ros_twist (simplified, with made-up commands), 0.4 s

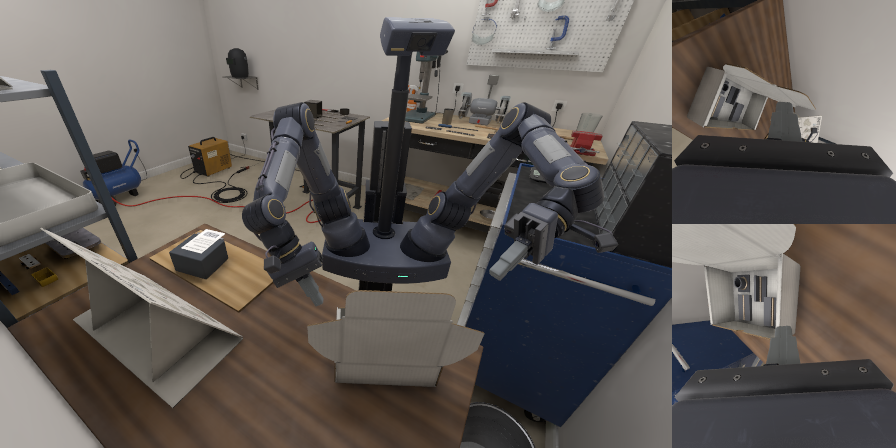R 510 -191 136, 20 51 -84, 18 -86 -48, 0. L 558 143 290, 53 -69 -50, 30 -40 87, 0. Base. Camera 986 -113 640, -84 -7 -53, -9 100 1

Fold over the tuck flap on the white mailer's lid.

right_twist: {linear: {x: 0.000, y: -0.033, z: 0.003}, angular: {x: 0.16, y: -0.07, z: 0.04}}
right_gripper: {position: 0.000}
left_twist: {linear: {x: 0.065, y: -0.174, z: 0.022}, angular: {x: 0.00, y: 0.00, z: 0.00}}
left_gripper: {position: 0.000}
cmd_vel: {linear: {x: 0.000, y: 0.000}, angular: {z: 0.000}}
